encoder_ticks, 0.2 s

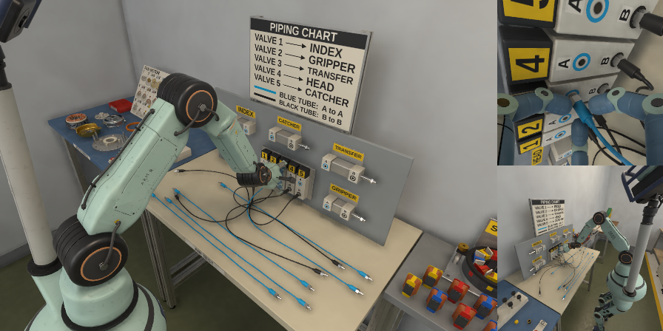R joints 3 34 111 -30 -32 -140, 651 26 117, 81 21 -54, -58 26 -77, 20, tips 0 -18 132, 16 9 132, -16 9 132. Torso joints 289. Base. Camera -125 -561 799, 61 58 -55, 69 -72 0
2087,2437,3312,1703,1686,457,20,0,-18,132,16,9,132,-16,9,132,289,0,0,2048

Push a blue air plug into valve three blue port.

2075,2452,3350,1827,1587,347,20,0,-19,132,16,8,132,-16,9,132,288,0,0,2048
